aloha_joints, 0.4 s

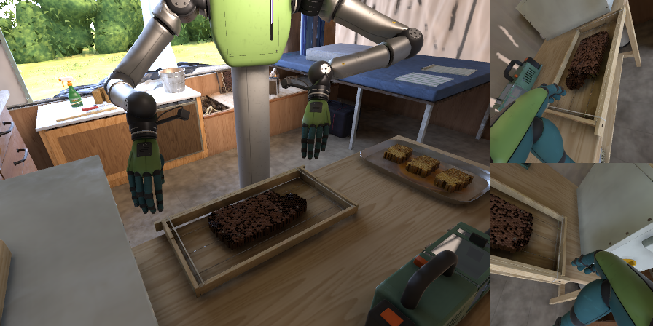R joints 16 46 -26 102 32 -62 27, 540 -312 826, -1 -1 -100, 100 6 -1, 96, tips 15 -12 123, 21 106 124, 4 106 125, -13 107 122, -28 104 102. L joints 48 52 -86 128 17 -63 65, 403 118 841, 3 -1 -100, -92 39 -3, 96, tips 15 29 113, 21 -122 114, 4 -122 115, -13 -123 111, -29 -119 90. Camera 1136 -144 1233, -86 8 -50, 12 99 -5
[0.835, 0.908, -1.502, 2.234, 0.291, -1.103, 1.132, 1.00, 0.015, 0.029, 0.113, 0.021, -0.122, 0.114, 0.004, -0.122, 0.115, -0.013, -0.123, 0.111, -0.029, -0.119, 0.090, 0.285, 0.794, -0.457, 1.783, 0.558, -1.084, 0.467, 1.00, 0.015, -0.012, 0.123, 0.021, 0.106, 0.124, 0.004, 0.106, 0.125, -0.013, 0.107, 0.122, -0.028, 0.104, 0.102]

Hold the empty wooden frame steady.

[0.782, 1.000, -1.554, 2.202, 0.261, -0.906, 1.019, 1.00, 0.015, 0.029, 0.113, 0.021, -0.122, 0.113, 0.004, -0.122, 0.115, -0.013, -0.124, 0.110, -0.028, -0.120, 0.090, 0.273, 0.783, -0.463, 1.757, 0.544, -1.053, 0.461, 1.00, 0.015, -0.012, 0.123, 0.021, 0.106, 0.124, 0.004, 0.106, 0.125, -0.013, 0.107, 0.122, -0.028, 0.104, 0.102]
